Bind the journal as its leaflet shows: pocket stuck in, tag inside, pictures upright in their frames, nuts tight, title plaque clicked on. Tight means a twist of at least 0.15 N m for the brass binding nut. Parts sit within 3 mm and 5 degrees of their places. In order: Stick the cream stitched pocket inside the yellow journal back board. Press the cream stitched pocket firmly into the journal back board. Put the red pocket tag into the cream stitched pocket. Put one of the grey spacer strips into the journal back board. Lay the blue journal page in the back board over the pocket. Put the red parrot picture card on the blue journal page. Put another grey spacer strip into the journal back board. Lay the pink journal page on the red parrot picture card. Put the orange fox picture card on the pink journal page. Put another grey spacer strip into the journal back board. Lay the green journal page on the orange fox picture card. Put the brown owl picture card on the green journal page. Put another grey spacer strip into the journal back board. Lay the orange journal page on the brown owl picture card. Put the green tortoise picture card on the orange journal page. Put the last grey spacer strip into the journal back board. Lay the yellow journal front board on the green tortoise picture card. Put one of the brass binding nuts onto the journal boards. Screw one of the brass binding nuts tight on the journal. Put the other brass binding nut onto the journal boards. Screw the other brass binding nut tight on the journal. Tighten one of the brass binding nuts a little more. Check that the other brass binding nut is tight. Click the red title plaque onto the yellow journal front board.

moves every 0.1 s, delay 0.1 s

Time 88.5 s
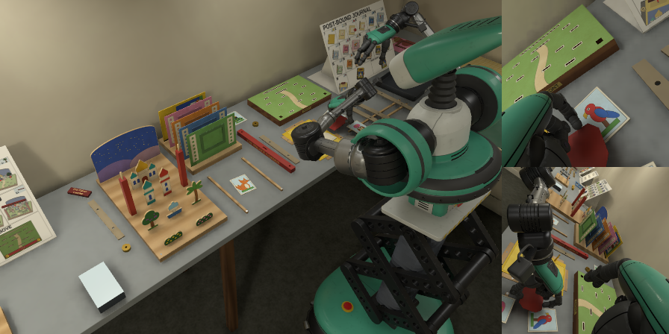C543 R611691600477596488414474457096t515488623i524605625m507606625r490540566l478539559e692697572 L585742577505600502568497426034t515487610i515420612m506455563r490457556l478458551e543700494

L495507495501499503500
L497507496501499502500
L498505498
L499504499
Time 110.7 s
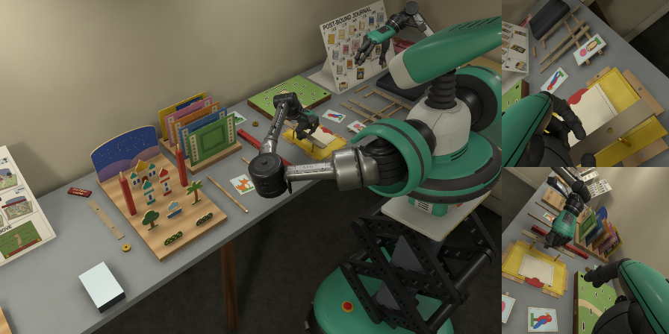C543 R611691600477596488414474457096t515488623i524605625m507606625r490540566l478539559e692697572 L549735541500600500424500435009t518470607i518437608m506455562r490457556l478458551e510691446

L500500500
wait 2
L500502500499501500500
L499505500499503499500
L499506500498503499500
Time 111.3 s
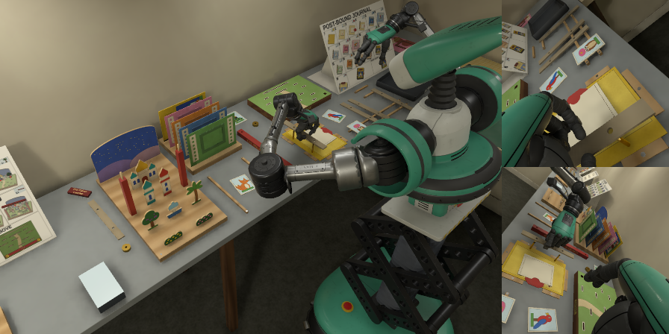C543 R611691600477596488414474457096t515488623i524605625m507606625r490540566l478539559e692697572 L549735541500600500423500436009t518470607i518437608m506455562r490457556l478458551e510691446

L499506500499502499500
L500506500
L500507500
L500508500
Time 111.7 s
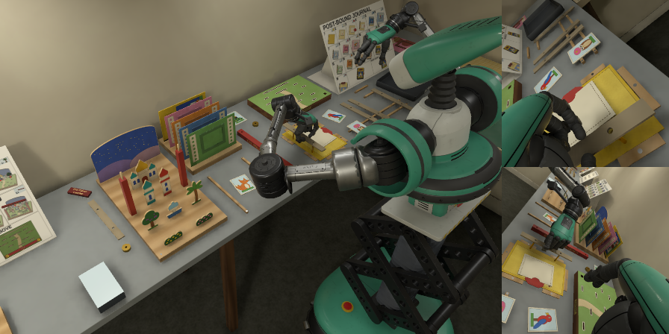C543 R611691600477596488414474457096t515488623i524605625m507606625r490540566l478539559e692697572 L548738541502600498422500438009t518470607i518437608m506455562r490457556l478458551e511692447

L500510500
L500511500
L500512500
L500512500
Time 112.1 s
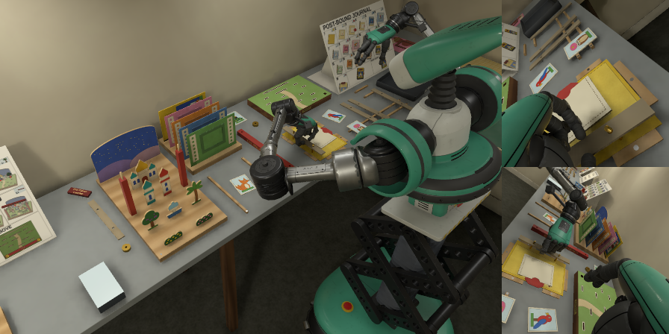C543 R611691600477596488414474457096t515488623i524605625m507606625r490540566l478539559e692697572 L548742541502600498422500438009t518470607i518437608m506455562r490457556l478458551e511694447

L500512500
L500510500
L500508500
L500504500
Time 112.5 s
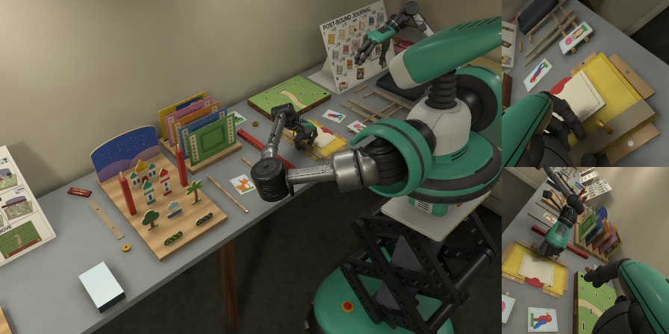C543 R611691600477596488414474457096t515488623i524605625m507606625r490540566l478539559e692697572 L548747541502600498422500438009t518470607i518437608m506455562r490457556l478458551e512696447

hold
hold
Lt499496498i501505497
L500499500t500499499i501502499
L500498500t500501500i500499500
